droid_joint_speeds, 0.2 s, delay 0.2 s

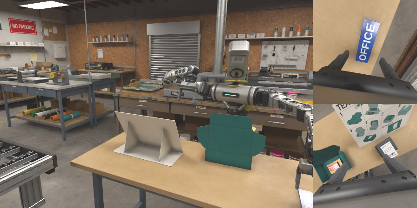R joints 120 58 -83 130 -78 98 -107, 355 -199 326, 37 -1 -93, 0 -100 1, 103. L joints 85 54 -97 41 -83 80 1, 513 533 78, 0 -1 -100, -25 97 -1, 90. Torso joints 400. Base. Camera 1544 565 638, -74 -63 -23, -65 76 0

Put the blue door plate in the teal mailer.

[-0.01, 0.01, 0.00, 0.00, -0.01, 0.00, -0.01, 0.06, -0.34, 0.18, -0.01, 0.39, 0.01, -0.38, 0.20, 0.18, 0.001, 0.000, 0.000, 0.00]
